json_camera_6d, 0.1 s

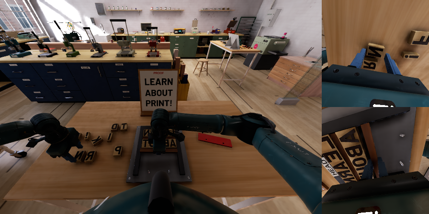R -10 204 506, -4 77 64, 1 64 -77, 16. L -397 216 503, 0 76 65, -10 -64 76, 55. Base. Head 0 40. Camera 534, 0 -77 -64
{"right": {"position": [-0.010, 0.204, 0.506], "rotation": [0.999, 0.024, 0.034, 0.010, 0.639, -0.769], "gripper": 0.016}, "left": {"position": [-0.397, 0.216, 0.503], "rotation": [-0.995, 0.069, -0.078, -0.104, -0.643, 0.759], "gripper": 0.055}, "base": [0.000, 0.000, 0.000], "head": [0.000, 0.700]}

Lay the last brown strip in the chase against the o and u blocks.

{"right": {"position": [-0.009, 0.210, 0.512], "rotation": [0.999, 0.024, 0.035, 0.012, 0.640, -0.768], "gripper": 0.010}, "left": {"position": [-0.397, 0.217, 0.504], "rotation": [-0.995, 0.069, -0.078, -0.104, -0.643, 0.759], "gripper": 0.055}, "base": [0.000, 0.000, 0.000], "head": [0.000, 0.700]}
